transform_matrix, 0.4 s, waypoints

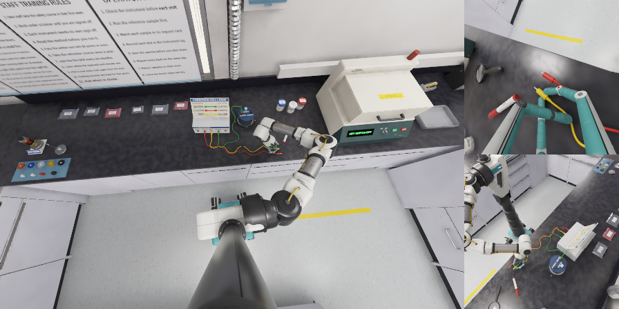R 446 -427 13, -10 -56 -82, 13 81 -57, 38, tips 0 54 155, 10 5 198, -10 5 198. Base. Camera 34 -18 1109, 36 -5 -93, -16 -99 0
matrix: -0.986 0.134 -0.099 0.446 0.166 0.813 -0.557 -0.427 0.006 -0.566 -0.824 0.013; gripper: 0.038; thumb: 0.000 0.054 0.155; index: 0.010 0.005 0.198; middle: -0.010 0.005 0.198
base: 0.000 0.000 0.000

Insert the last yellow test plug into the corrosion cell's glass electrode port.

matrix: -0.985 0.147 -0.093 0.449 0.174 0.831 -0.528 -0.426 0.000 -0.536 -0.844 0.036; gripper: 0.024; thumb: 0.000 0.054 0.154; index: 0.001 0.006 0.196; middle: -0.001 0.006 0.196
